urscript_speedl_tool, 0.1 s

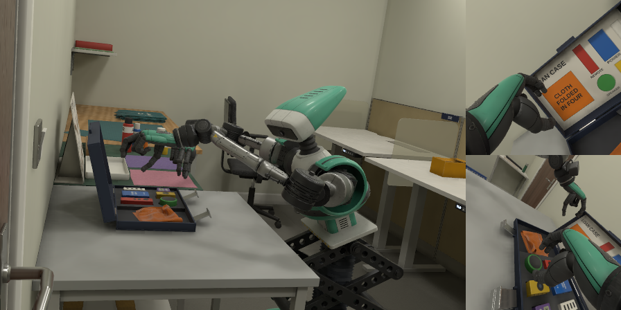R -121 424 1748, -6 94 -35, -17 -35 -92, 44, tips 15 17 124, 24 76 125, 6 77 125, -10 40 66, -21 39 60. L -249 339 1491, -53 85 -5, 84 53 7, 56, tips 15 -12 124, 24 -82 126, 6 -82 125, -10 -41 66, -21 -39 59. Base. Camera 541, 2 19 98, 99 -12 0

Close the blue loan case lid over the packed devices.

speedl(in_tool([0.163, -0.176, 0.087, -0.50, -0.08, 0.21]), a=5) # right
rq_move(137) # right
set_thumb([0.000, 0.000, 0.000]) # right
set_index([0.000, 0.000, 0.000]) # right
set_middle([0.000, 0.000, 0.000]) # right
set_ring([0.000, 0.000, 0.000]) # right
set_little([0.000, 0.000, 0.000]) # right
speedl(in_tool([-0.043, -0.265, -0.018, 0.43, -0.03, -0.11]), a=5) # left
rq_move(107) # left
set_thumb([0.000, 0.000, 0.000]) # left
set_index([0.000, 0.000, 0.000]) # left
set_middle([0.000, 0.000, 0.000]) # left
set_ring([0.000, 0.000, 0.000]) # left
set_little([0.000, 0.000, 0.000]) # left
set_base([0.000, 0.000, 0.00])
